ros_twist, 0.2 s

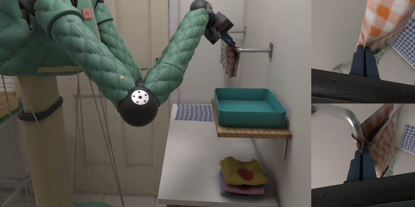R 770 -34 1270, 64 42 -64, -71 1 -70, 3. L 771 156 1270, 64 42 -64, -71 0 -71, 2. Base. Camera 585 -1347 1477, -10 93 -34, 99 10 -2

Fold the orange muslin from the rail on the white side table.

right_twist: {linear: {x: -0.013, y: 0.000, z: 0.014}, angular: {x: 0.00, y: 0.00, z: 0.00}}
right_gripper: {position: 0.004}
left_twist: {linear: {x: -0.011, y: -0.002, z: 0.012}, angular: {x: 0.00, y: -0.04, z: 0.00}}
left_gripper: {position: 0.002}
cmd_vel: {linear: {x: 0.000, y: 0.000}, angular: {z: 0.00}}
